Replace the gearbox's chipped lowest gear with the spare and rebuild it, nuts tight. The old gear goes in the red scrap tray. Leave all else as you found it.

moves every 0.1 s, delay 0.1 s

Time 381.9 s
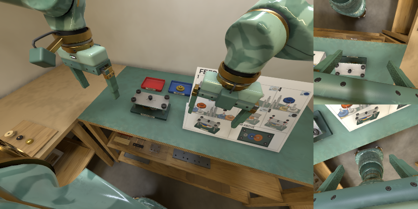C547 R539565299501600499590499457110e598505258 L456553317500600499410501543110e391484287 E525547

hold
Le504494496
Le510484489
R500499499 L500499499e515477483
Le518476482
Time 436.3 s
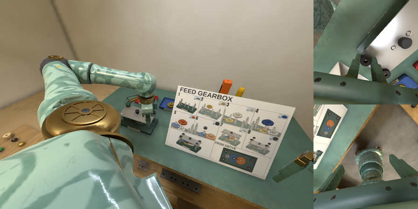C538 R572568258500600499546499411110e594508190 L488605351500600500482500598026e418533341 E562539

L499496499500441499500
L499496499500442500500e500497500
L499496499500442500500
L499496499501441499500
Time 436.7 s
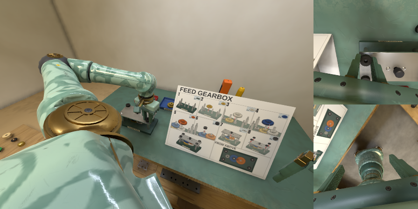C538 R572568258500600499546499411110e594508190 L488605351500600500413500548026e418532341 E562539

L499496499501441500500
L500498499500441500500e502498501
L500500499499441499500
L500500499500446499500
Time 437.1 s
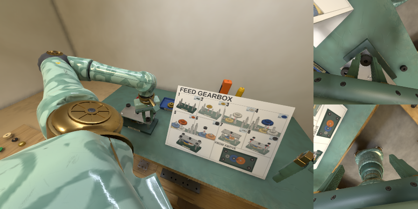C538 R572568258500600499546499411110e594508190 L488604351500600500412500453026e419529341 E562539

L499499499500466500500
L500499499500488500500
hold
hold
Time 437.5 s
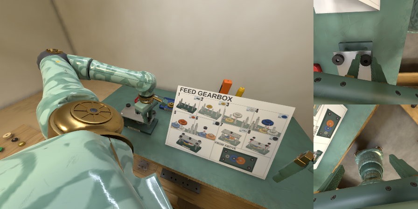C538 R572568258500600499546499411110e594508190 L488604351500600500438500421026e419528341 E562539

L500492500e497502498
L500484501500504500500e496502497
L501480509500521500500e499502499
L503481519500540501500e502503503
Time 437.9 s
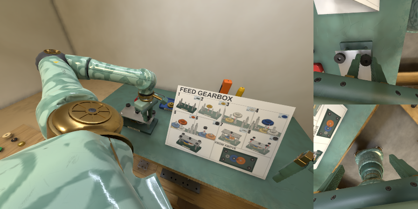C538 R572568258500600499546499411110e594508190 L488600351500600500436500423026e418529341 E562539

L506490527500551501500e508508508
L508499533500554500500e513510511
L507506535500555500500e513510511
L507510534501556500500e514511511
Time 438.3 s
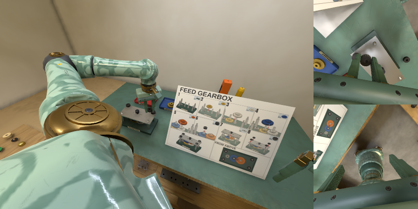C538 R572568258500600499546499411110e594508190 L491596362500600499402500481026e421531343 E562539

L507513533501557500500
L506517531501557500500
L506521529501556500500
L505524526501556500500
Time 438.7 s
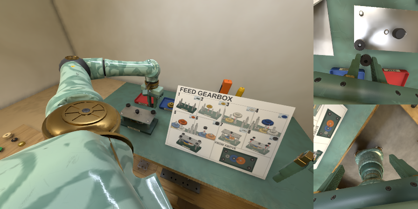C538 R572568258500600499546499411110e594508190 L494602377500600499421501561026e428535348 E562539

L505528522501556500500
L503531517501556500500
L502533511501555500500
L500533506501550500500
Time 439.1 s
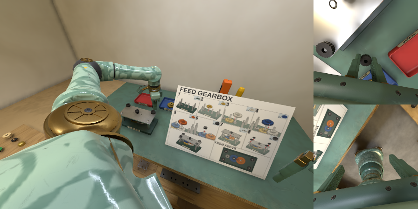C538 R572568258500600499546499411110e594508190 L496615387500600499503501600026e437539353 E562539

L500524503501532500500
L500514500
L499507499
L499505499
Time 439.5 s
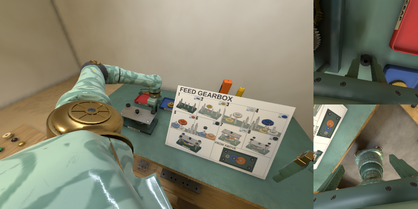C538 R572568258500600499546499411110e594508190 L497624388500600500540500591026e439541354 E562539

hold
hold
hold
L500499500500500500513
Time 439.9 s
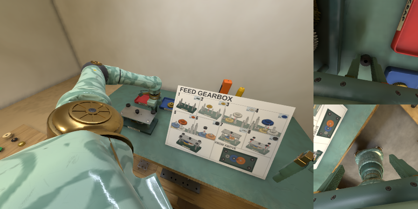C538 R572568258500600499546499411110e594508190 L496626388500600500540500592026e440541354 E562539

hold
hold
hold
L500494499
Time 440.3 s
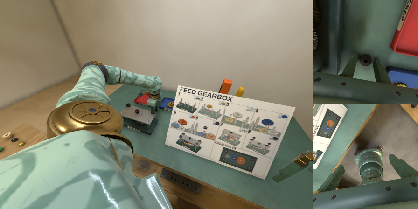C538 R572568258500600499546499411110e594508190 L497626388500600500540500592039e440541354 E562539

L500484499
L500477499500512500500
L499477499500533501500
L499477498500547501500
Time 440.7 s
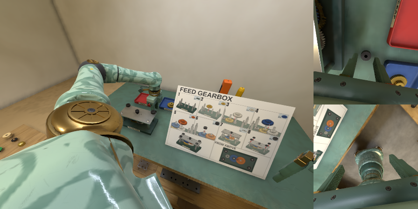C538 R572568258500600499546499411110e594508190 L497617388500600500560500580039e437539353 E562539

L499478496499552500500
L499479492499553500500
L499479490500552500500
L499481487500552500500
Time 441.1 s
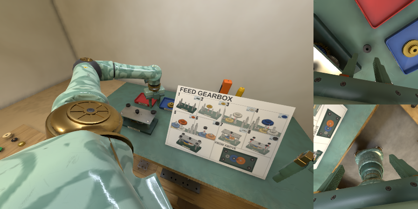C538 R572568258500600499546499411110e594508190 L496609386500600500597500523039e435538352 E562539

Re501500500 L499484485500552501500e491499495
L498486483500552501500e490500496
L498488480499553500500e490498494
L497491479499553500500e490499495
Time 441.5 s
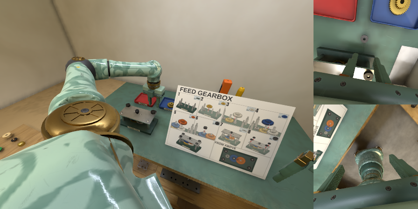C538 R572568258500600499546499411110e594508190 L496602379500600501585500447039e431537350 E562539

L497493478499552501500
L498494478500551500500
L498495478500551500500
L498497484499539500500
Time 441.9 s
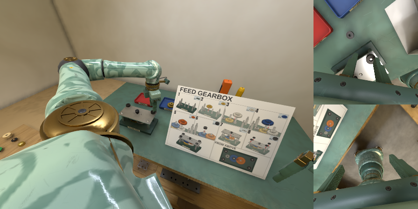C538 R572568258500600499546499411110e594508190 L494599368500600501513501401039e425536346 E562539

L499499492499519501500
hold
hold
L500499500
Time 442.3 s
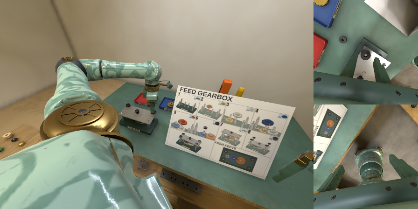C538 R572568258500600499546499411110e594508190 L494599366499600500496500400039e425536346 E562539

L500503500
L501509500
L501513500
L500513500
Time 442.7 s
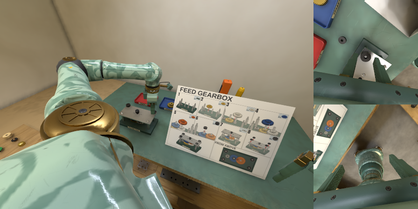C538 R572568258500600499546499411110e594508190 L494603367499600500496500400039e426536347 E562539

L500510500
hold
hold
hold
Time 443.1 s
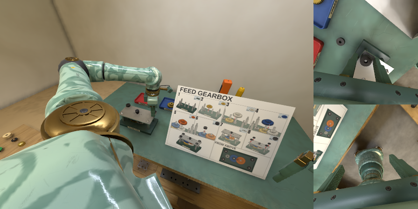C538 R572568258500600499546499411110e594508190 L495605367499600500496500400039e426536347 E562539

L499499499500500499462
hold
hold
hold
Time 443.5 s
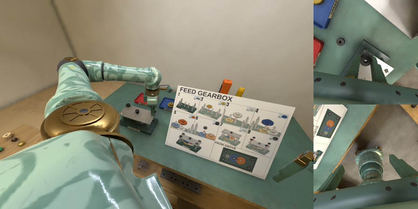C538 R572568258500600499546499411110e594508190 L494605367500600500496500400025e426536347 E562539

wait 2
L500499500500477500500
L500499500500453500500
L500499500500444500500e501501501
L500499500500444500500
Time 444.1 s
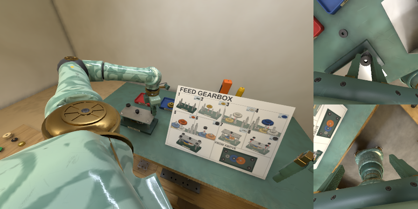C538 R572568258500600499546499411110e594508190 L494605367500600500540500408025e426535347 E562539

L500499500500445500500
L500499500500445500500
L500499500501444500500
L500499500501444500500e499501500
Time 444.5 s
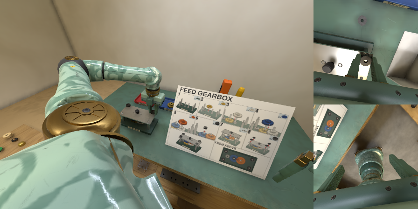C538 R572568258500600499546499411110e594508190 L495605367500600500595500468025e426535347 E562539

L499499500500444499500
L499499500500444499500
L499499500501444500500
L500499500501444500500
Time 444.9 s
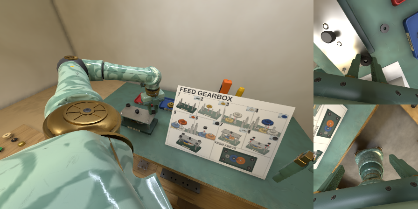C538 R572568258500600499546499411110e594508190 L494605367500600500587500550025e426535347 E562539

L500499500501444500500
L500499500501444499500e500501500
L499499500501444499500
L499499500501444499500
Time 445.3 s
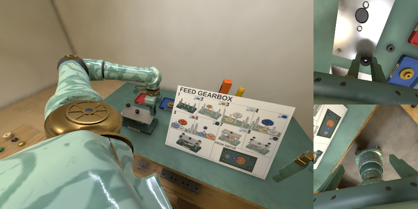C538 R572568258500600499546499411110e594508190 L494605367500600500511500599025e426534347 E562539

L499499500500444500500
L499499500500445500500
L500499500501445500500
L500499500501444500500e499502500
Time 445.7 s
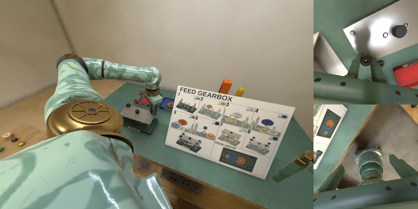C538 R572568258500600499546499411110e594508190 L494605367500600500442500581025e426533347 E562539

L500499500501444500500
L500499500500444499500
L500499500500444499500
L500499500501444500500
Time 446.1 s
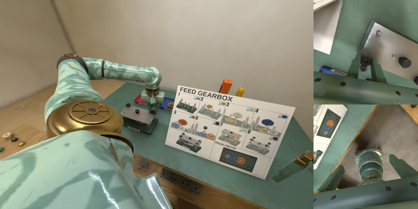C538 R572568258500600499546499411110e594508190 L494605367500600500401500510025e427533347 E562539

L500499500501444500500
L500499500500448499500
L500499500500464499500
L500499500501481499510e498503499
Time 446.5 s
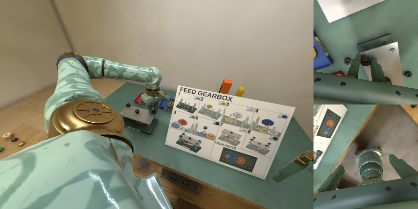C538 R572568258500600499546499411110e594508190 L494605367500600499422499437025e427532347 E562539

L500499500501493500500
hold
L499500499500500500500
hold
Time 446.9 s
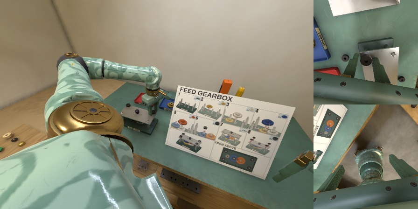C538 R572568258500600499546499411110e594508190 L494605367500600500429500429035e427533347 E562539

hold
L500500500
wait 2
L500499499500525500500
L500499499500550500500
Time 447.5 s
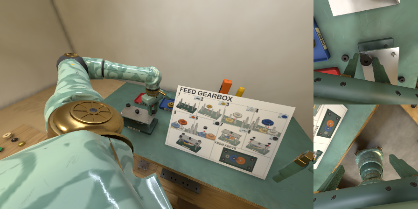C538 R572568258500600499546499411110e594508190 L494605367500600500426500433035e427533347 E562539

L499500500500559500500
L499500500500560501500
L500499500500560501500
L500499500500560500500e500504500
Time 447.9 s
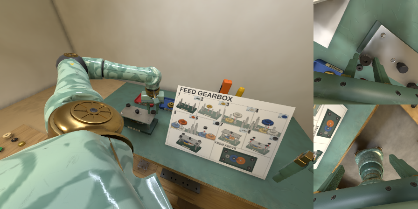C538 R572568258500600499546499411110e594508190 L494605367500600500403500525035e427533347 E562539

L500500500500559500500
L500500499500559501500
L499500499500560501500
L500499500500560500500
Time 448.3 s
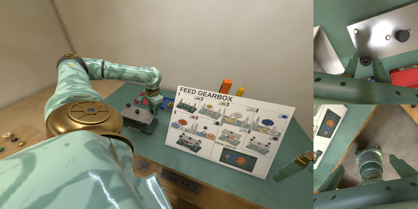C538 R572568258500600499546499411110e594508190 L495605367500600500449500586035e427534347 E562539

L500499500500560500500
L500499500500559501500e501504501
L500499500500559501500
L500500500500560500500
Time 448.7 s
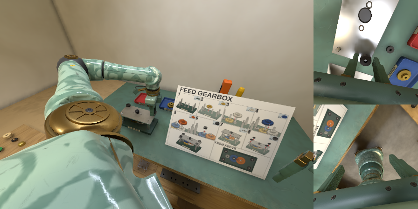C538 R572568258500600499546499411110e594508190 L495605367500600500536500593035e426534347 E562539

L499500499500560500500
L499499499500559501500
L499499500500560501500e499504500
L500500500500560500500
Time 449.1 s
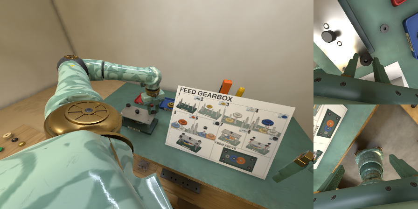C538 R572568258500600499546499411110e594508190 L494605367500600500595500530035e426534347 E562539

L500500500500559500500
L499500499500556501500
L500499499500542500500
L500499500500524500465
